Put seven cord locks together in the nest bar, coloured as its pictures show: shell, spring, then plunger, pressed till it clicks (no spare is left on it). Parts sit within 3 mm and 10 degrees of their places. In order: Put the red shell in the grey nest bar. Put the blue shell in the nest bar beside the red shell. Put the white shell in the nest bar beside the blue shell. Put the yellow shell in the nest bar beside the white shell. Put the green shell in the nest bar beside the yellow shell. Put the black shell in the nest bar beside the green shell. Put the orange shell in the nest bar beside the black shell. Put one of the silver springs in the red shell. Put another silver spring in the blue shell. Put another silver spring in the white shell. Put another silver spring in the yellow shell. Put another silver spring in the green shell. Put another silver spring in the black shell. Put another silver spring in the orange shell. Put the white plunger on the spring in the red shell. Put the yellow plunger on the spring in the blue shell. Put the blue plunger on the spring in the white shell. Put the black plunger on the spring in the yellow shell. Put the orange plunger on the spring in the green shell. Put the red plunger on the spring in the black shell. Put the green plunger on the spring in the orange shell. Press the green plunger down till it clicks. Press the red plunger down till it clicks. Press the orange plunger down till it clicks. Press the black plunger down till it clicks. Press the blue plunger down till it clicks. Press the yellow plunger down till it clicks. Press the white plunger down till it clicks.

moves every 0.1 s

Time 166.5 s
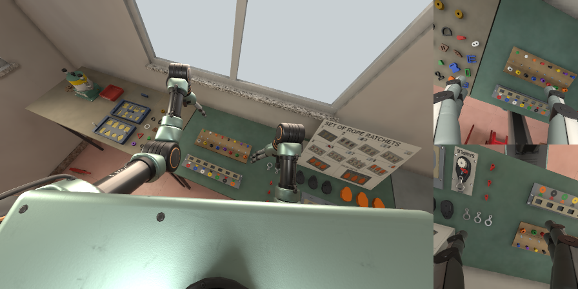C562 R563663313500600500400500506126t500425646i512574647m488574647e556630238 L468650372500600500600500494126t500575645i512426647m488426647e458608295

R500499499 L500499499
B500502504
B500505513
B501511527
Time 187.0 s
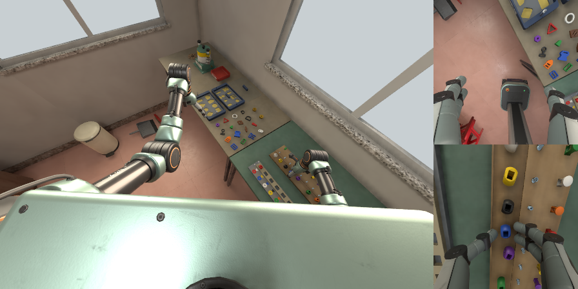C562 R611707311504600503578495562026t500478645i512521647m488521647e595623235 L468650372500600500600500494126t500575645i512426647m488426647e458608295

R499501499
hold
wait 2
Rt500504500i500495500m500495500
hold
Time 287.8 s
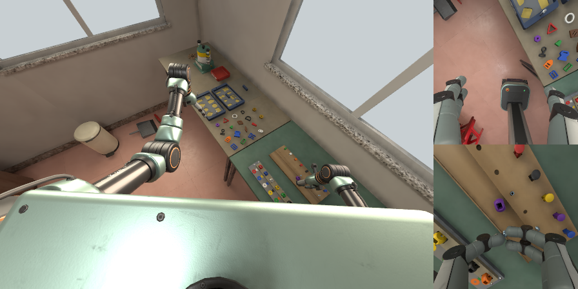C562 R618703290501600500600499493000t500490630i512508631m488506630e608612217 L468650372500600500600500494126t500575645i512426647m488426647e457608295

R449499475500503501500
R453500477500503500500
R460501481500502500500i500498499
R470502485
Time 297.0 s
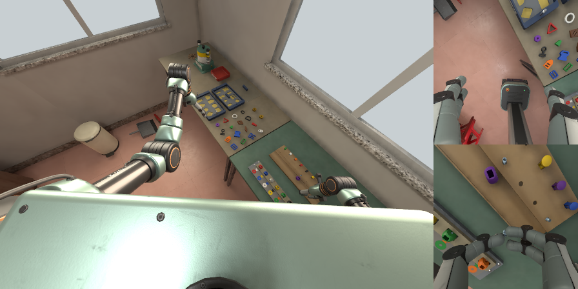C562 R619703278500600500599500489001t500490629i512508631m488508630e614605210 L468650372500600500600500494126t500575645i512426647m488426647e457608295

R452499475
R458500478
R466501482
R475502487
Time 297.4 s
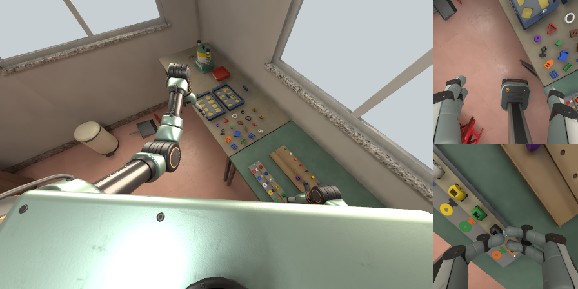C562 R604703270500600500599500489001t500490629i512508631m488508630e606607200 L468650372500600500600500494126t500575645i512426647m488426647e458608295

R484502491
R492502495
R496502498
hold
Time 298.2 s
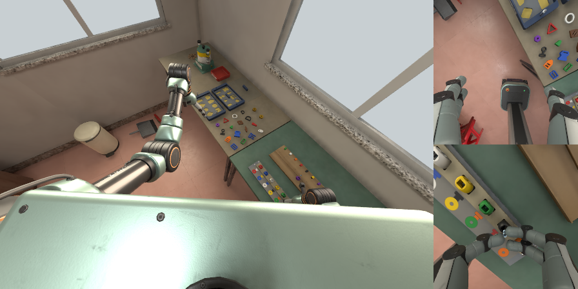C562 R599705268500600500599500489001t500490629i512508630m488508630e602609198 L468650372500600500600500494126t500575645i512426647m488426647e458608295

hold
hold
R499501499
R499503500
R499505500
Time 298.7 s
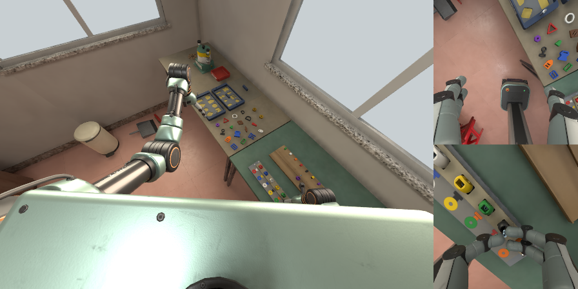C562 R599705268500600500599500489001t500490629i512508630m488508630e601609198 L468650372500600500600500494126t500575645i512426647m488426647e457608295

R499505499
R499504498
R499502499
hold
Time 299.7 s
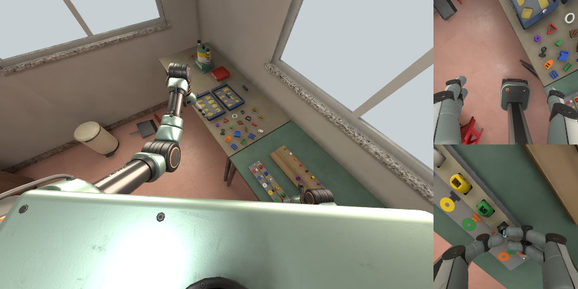C562 R599708268500600500599500489002t500489630i512509631m488508630e600610198 L468650372500600500600500494126t500575645i512426647m488426647e458608295

Rt500495500i500505500m500505500
Ri500505500m500505500
Rt500498500
hold
hold
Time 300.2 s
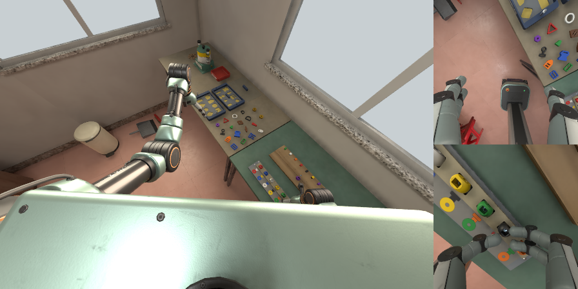C562 R599708268500600500599500489012t500485630i512514631m488514630e600610198 L468650372500600500600500494126t500575645i512426647m488426647e458608295

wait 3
R501496500
R504491500
R515490502
R530493506
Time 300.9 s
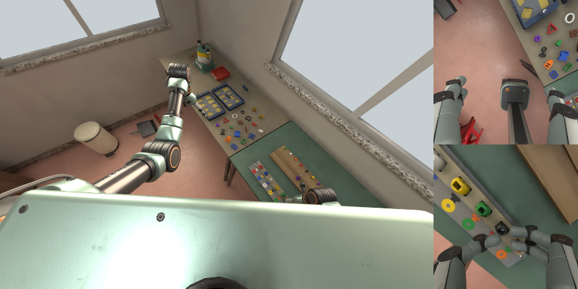C562 R602705269500600500599500489012t500485630i512514631m488514630e604608199 L468650372500600500600500494126t500575645i512426647m488426647e458608295

R543496509
R550498512
R554499512
R555499512
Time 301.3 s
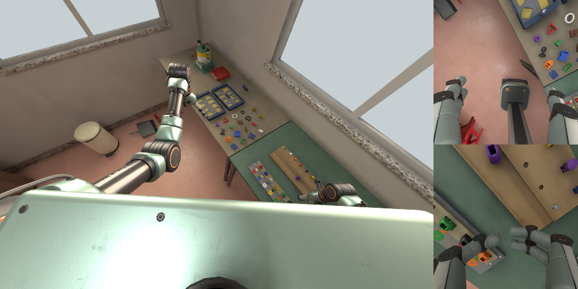C562 R619704273500600500599500489012t500485630i512514631m488514630e615602207 L468650372500600500600500494126t500575645i512426647m488426647e457608295

R551499511
R544502510
R533506507
R518510503
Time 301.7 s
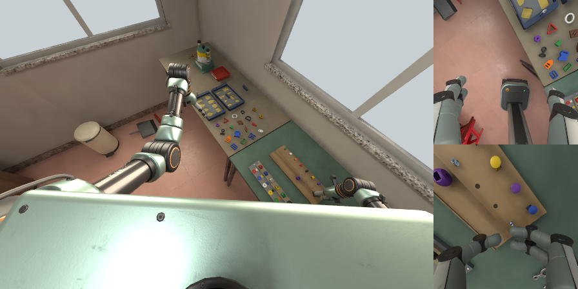C562 R640705277500600500599500489012t500485630i512514631m488514630e619602216 L468650372500600500600500494126t500575645i512426647m488426647e457608295

R506510500
R501507499
R499503499
hold
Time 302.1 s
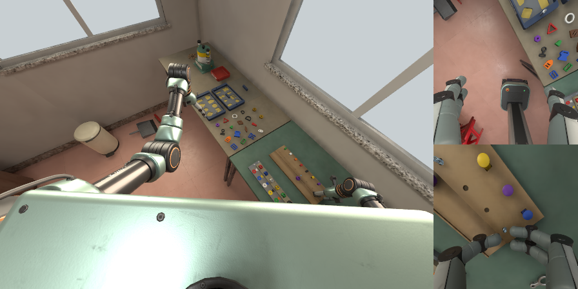C562 R643709278500600500599500489012t500485630i512514631m488514630e617605218 L468650372500600500600500494126t500575645i512426647m488426647e457608295

hold
hold
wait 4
R500503500
R499507500
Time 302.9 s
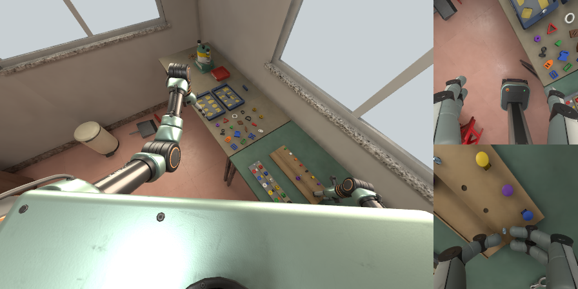C562 R643711278500600500599500489012t500485630i512514631m488514630e616605218 L468650372500600500600500494126t500575645i512426647m488426647e457608295

R498507500
R498505499
hold
hold
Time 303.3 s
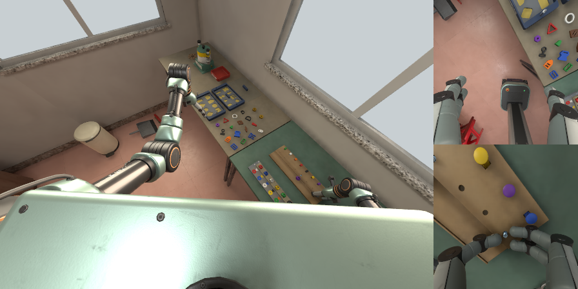C562 R643712278500600500599500489011t500485629i512514630m488514630e615607220 L468650372500600500600500494126t500575645i512426647m488426647e457608295

hold
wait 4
Rt500506500i500495500m500496500
hold
Rm500496500
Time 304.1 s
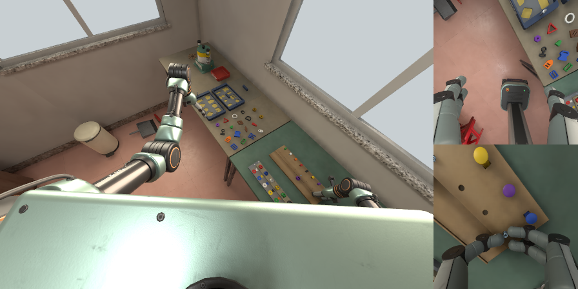C562 R643712278500600500599500489003t500490629i512510630m488511630e615607220 L468650372500600500600500494126t500575645i512426647m488426647e457608295

Rt500504500i500495500m500496500
Ri500496500m500496500
Rt500498500i500501500m500496500
Rt500499500i500499500m500501500
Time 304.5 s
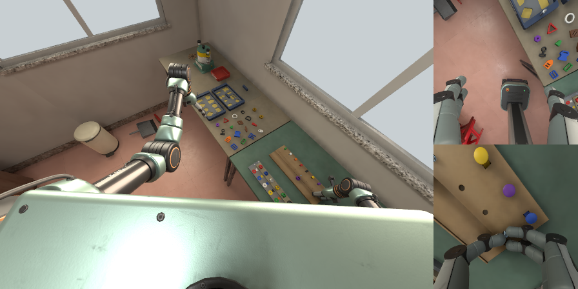C562 R643712278500600500599500489000t500491630i512509631m488507630e615607220 L468650372500600500600500494126t500575645i512426647m488426647e458608295

Rm500501500
hold
hold
R499498499t500501500
R499495499
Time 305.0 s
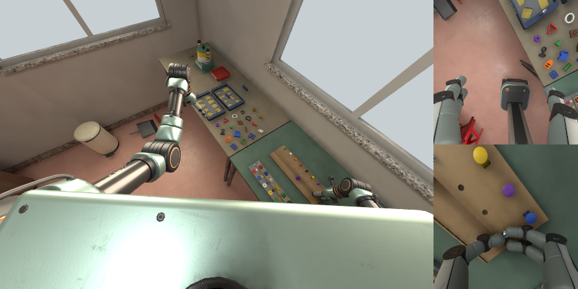C562 R643712278500600500599500489001t500490629i512508630m488508630e615607219 L468650372500600500600500494126t500575645i512426647m488426647e457608295

R499490499
R499485499
R494481496
R485479491
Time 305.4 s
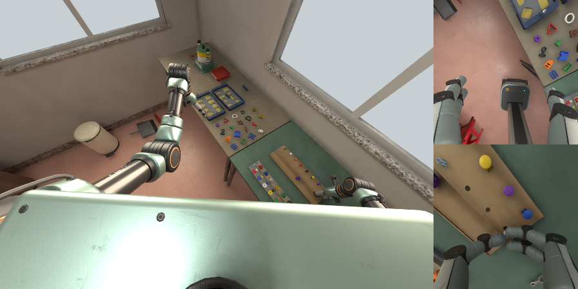C562 R642707277500600500599500489000t500491629i512508631m488508630e618603216 L468650372500600500600500494126t500575645i512426647m488426647e457608295

R471483484
R458491477
R452497473
R448499472
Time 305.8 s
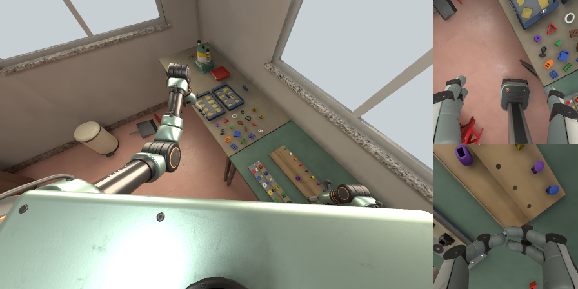C562 R627703269500600500599500489000t500491629i512508631m488508630e620596206 L468650372500600500600500494126t500575645i512426647m488426647e457608295

R451499474
R457500476
R466501481i500499499
R475502486
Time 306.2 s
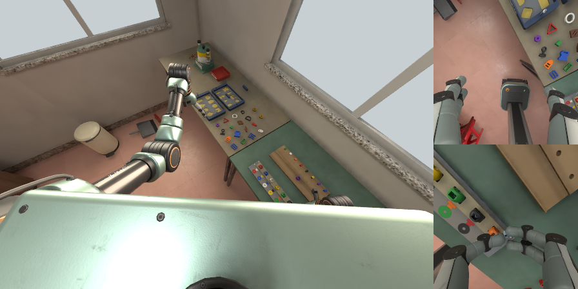C562 R610703260500600500599500489000t500491629i512508631m488508630e614597197 L468650372500600500600500494126t500575645i512426647m488426647e457608295

R484502491
R492502496
R496501498
hold
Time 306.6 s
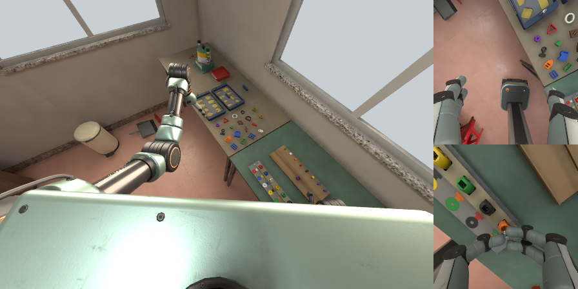C562 R605705258500600500599500489000t500491629i512508630m488508630e610599194 L468650372500600500600500494126t500575645i512426647m488426647e458608295

hold
hold
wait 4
R499502499
R499504499
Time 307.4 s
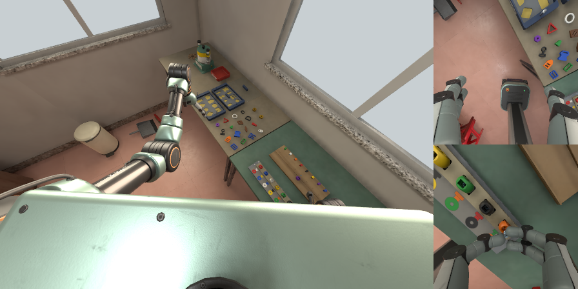C562 R605705258500600500599500489000t500491629i512508630m488508630e610599194 L468650372500600500600500494126t500575645i512426647m488426647e457608295

R499505499
R499505500
hold
R499502499
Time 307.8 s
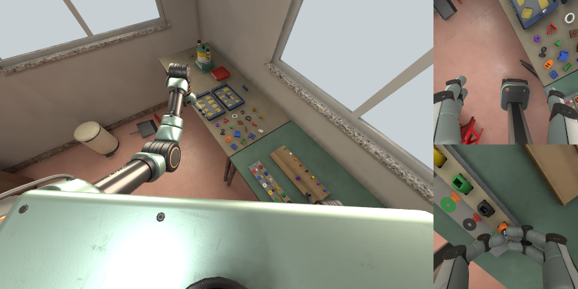C562 R605707258500600500599500489000t500491629i512508630m488508630e608601194 L468650372500600500600500494126t500575645i512426647m488426647e457608295

hold
hold
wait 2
Ri500499500
Rt500498500i500502500m500502500
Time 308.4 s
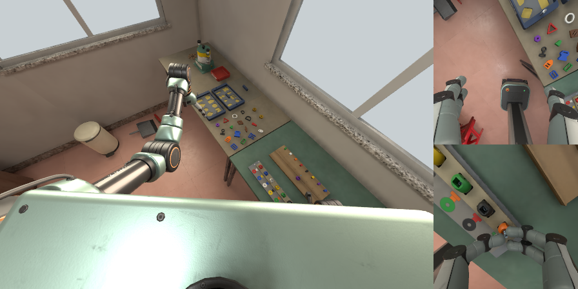C562 R605708258500600500599500489000t500491629i512508631m488508630e607602194 L468650372500600500600500494126t500575645i512426647m488426647e457608295

Rt500497500i500503500m500503500
Rt500495500i500505500m500505500
hold
Rt500497500i500503500m500503500
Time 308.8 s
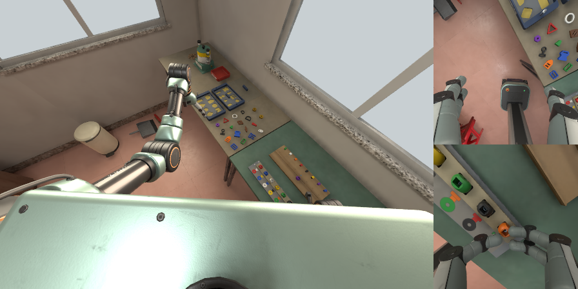C562 R605708258500600500599500489009t500486629i512513631m488512630e607602194 L468650372500600500600500494126t500575645i512426647m488426647e457608295

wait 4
Rm500501500
R500495499
R499489499
R499484499
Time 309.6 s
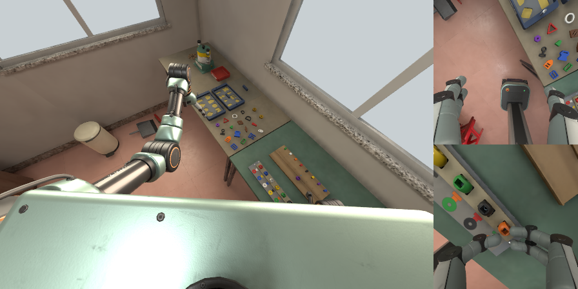C562 R605706258500600500599500489012t500485629i512514631m488514630e609600194 L468650372500600500600500494126t500575645i512426647m488426647e457608295

R499483499
R500486499
R499491499
R499495500
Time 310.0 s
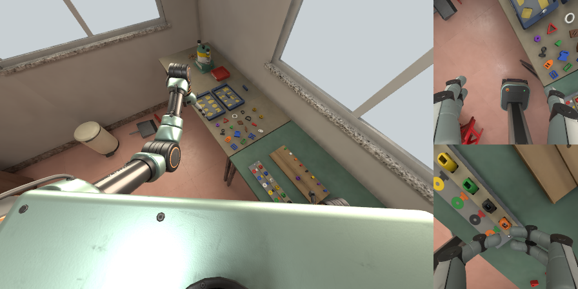C562 R605700258500600500599500489012t500485629i512514631m488514630e614595194 L468650372500600500600500494126t500575645i512426647m488426647e457608295

hold
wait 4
Rt500498503i500503503m500502503
Rt500485512i500515512m500514512
Rt500464518i500537518m500536518
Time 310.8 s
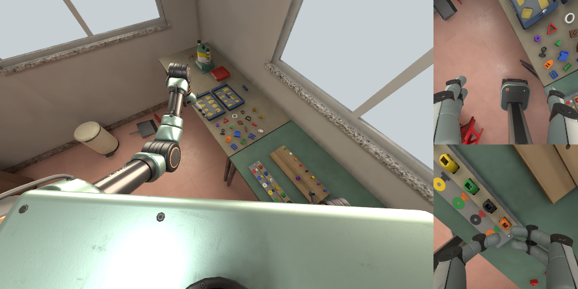C562 R605700258500600500599500489018t500482633i512517635m488517634e614594195 L468650372500600500600500494126t500575645i512426647m488426647e457608295

Rt500452514i500549514m500549514
Rt500456505i500545505m500545505
Rt500471498i500529498
Rm500514497
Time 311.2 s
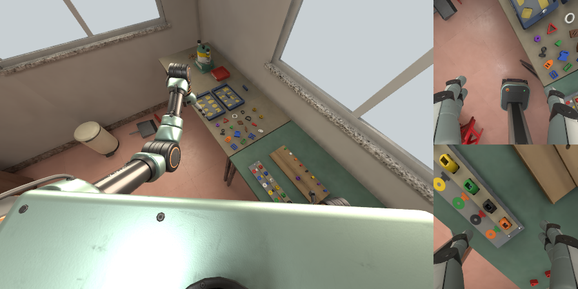C562 R605700258500600500599500489114t500434648i512566649m488565649e614594195 L468650372500600500600500494126t500575645i512426647m488426647e457608295

hold
hold
R499495501t500511500i500492500m500492500
R500493504500499500500t500513500i500488500m500488500
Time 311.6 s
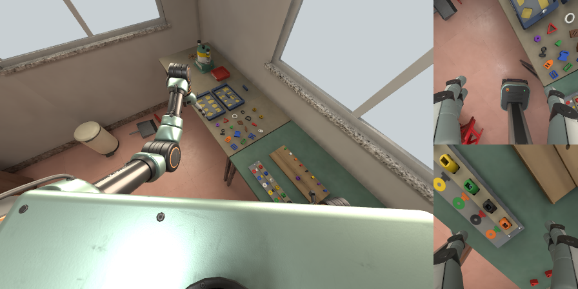C562 R605700258500600500599500489126t500426645i512574647m488574646e615594195 L468650372500600500600500494126t500575645i512426647m488426647e457608295

R501492513500498500500t500512500m500488500
R502494522500496499500t500508499i500490499m500489499
R503496530500494499500t500506500i500490500m500489500
R504498535501492499500t500505500i500489500m500488500
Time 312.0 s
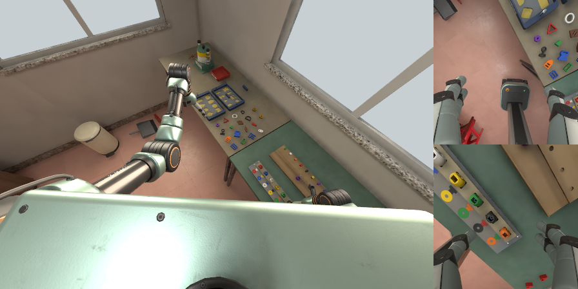C562 R606698267501600500600499494098t500442646i512557647m488556646e614598199 L468650372500600500600500494126t500575645i512426647m488426647e457608295

R504499538501490499500t500505500i500488500m500487500
R504499539500489499500t500506500i500489500m500488500
R504498539500490499500t500507500i500489500m500488500
R504498538501490499500t500508500i500488500m500488500
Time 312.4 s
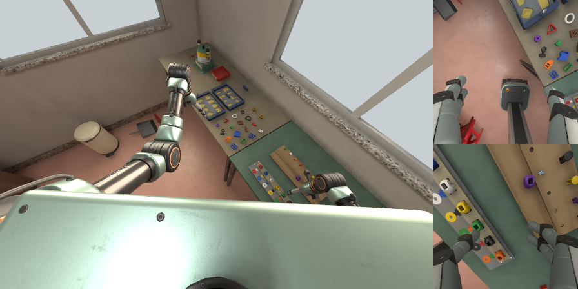C562 R609698283501600500600499508078t500448646i512544647m488542647e609609209 L468650372500600500600500494126t500575645i512426647m488426647e457608295

R504499539501490499500t500509500i500488500m500488500
R504499538500490499500t500509500i500488500m500488500
R505498538500489499500t500509500i500488500m500488500
R505498539501489499500t500510500i500487500m500488500
